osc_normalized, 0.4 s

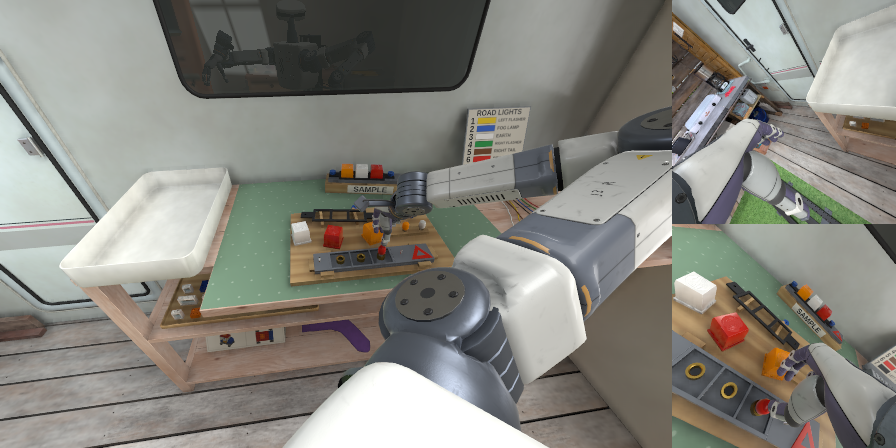R 265 -599 85, 0 0 -100, 63 -78 0, 37, tips 16 20 125, 24 72 125, 6 72 125, -10 41 66, -22 39 60. L 625 2 258, 0 0 -100, -100 0 0, 96, tips 15 12 123, 21 -106 124, 4 -106 125, -13 -107 122, -28 -104 102. Base. Head -59 39. Camera 95 -74 553, 40 -67 -63, -86 -52 0

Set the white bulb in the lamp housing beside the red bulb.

[-0.115, -0.239, 0.030, 0.000, 0.000, 0.000, 0.27, -0.007, 0.010, -0.002, 0.000, 0.000, 0.000, 0.000, 0.000, 0.000, 0.000, 0.000, 0.000, 0.000, 0.000, 0.000, 0.000, 0.000, 0.000, 0.000, 0.000, 0.000, -1.00, 0.000, 0.000, 0.000, 0.000, 0.000, 0.000, 0.000, 0.000, 0.000, 0.000, 0.000, 0.000, 0.000, 0.000, 0.000, 0.000, 0.000, 0.000, 0.000, 0.000]
